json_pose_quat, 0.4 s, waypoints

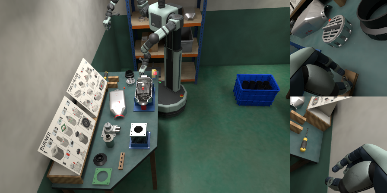R 456 -331 1159, 1 -1 -100, 96 26 0, 5, tips 13 26 104, 13 52 106, 5 37 62, -8 34 55. L 439 101 802, 0 0 -100, -97 -26 0, 7, tips 13 -25 104, 13 -53 105, 5 -37 62, -9 -34 55. Base. Camera 1446 1407 2060, -45 -58 -68, -74 66 -7
{"right": {"position": [0.456, -0.331, 1.159], "rotation": [0.004, 0.607, 0.795, -0.001], "gripper": 0.005, "thumb": [0.013, 0.026, 0.104], "index": [0.013, 0.052, 0.106], "middle": [0.005, 0.037, 0.062], "ring": [-0.008, 0.034, 0.055]}, "left": {"position": [0.439, 0.101, 0.802], "rotation": [0.001, -0.794, 0.608, 0.002], "gripper": 0.007, "thumb": [0.013, -0.025, 0.104], "index": [0.013, -0.053, 0.105], "middle": [0.005, -0.037, 0.062], "ring": [-0.009, -0.034, 0.055]}, "base": [0.000, 0.000, 0.000]}

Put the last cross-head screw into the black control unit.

{"right": {"rotation": [0.005, 0.607, 0.795, -0.002], "gripper": 0.006, "thumb": [0.013, 0.027, 0.104], "index": [0.012, 0.053, 0.105], "middle": [0.005, 0.037, 0.061], "ring": [-0.008, 0.034, 0.054]}, "left": {"position": [0.438, 0.101, 0.802], "rotation": [-0.002, -0.794, 0.608, 0.000], "gripper": 0.001, "thumb": [0.013, -0.030, 0.104], "index": [0.014, -0.048, 0.105], "middle": [0.005, -0.036, 0.062]}}
